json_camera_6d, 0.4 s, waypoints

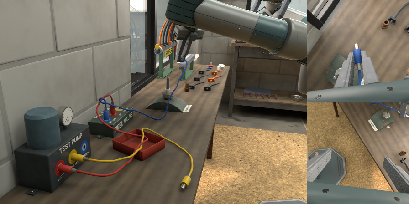R 491 -361 1300, -43 90 0, -57 -27 78, 128. L 126 -204 1356, -21 72 66, 91 -9 39, 17. Camera 438, 1 -95 -31
{"right": {"position": [0.491, -0.361, 1.300], "rotation": [-0.699, -0.335, -0.632, -0.572, -0.268, 0.775], "gripper": 0.128}, "left": {"position": [0.126, -0.204, 1.356], "rotation": [-0.347, -0.683, 0.643, 0.914, -0.094, 0.394], "gripper": 0.017}}

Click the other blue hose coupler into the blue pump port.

{"right": {"position": [0.491, -0.360, 1.300], "rotation": [-0.700, -0.335, -0.631, -0.572, -0.269, 0.775], "gripper": 0.128}, "left": {"position": [0.116, -0.195, 1.184], "rotation": [-0.485, -0.629, 0.607, 0.830, -0.113, 0.546], "gripper": 0.000}}
